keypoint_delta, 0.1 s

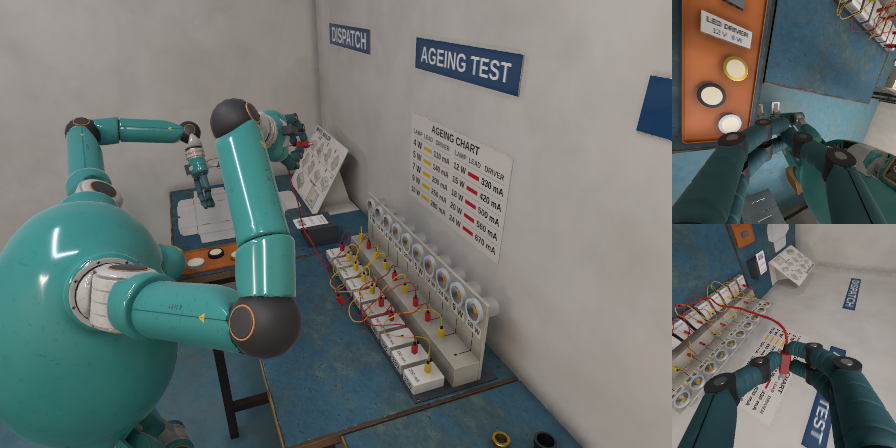R -84 271 889, 31 42 85, -10 -88 47, 6, tips 0 -11 144, 12 12 146, -12 12 146. L -426 594 1351, 24 86 -45, 41 -51 -75, 0, tips 0 5 144, 12 -3 146, -12 -3 146. Base. Camera 824, -2 45 89, 100 3 0

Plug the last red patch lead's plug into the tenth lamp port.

R500500500499495503501505497t500509496i500493497m500492497 L500500500502498497498502503t500499500i500500499m500500499 B500500500
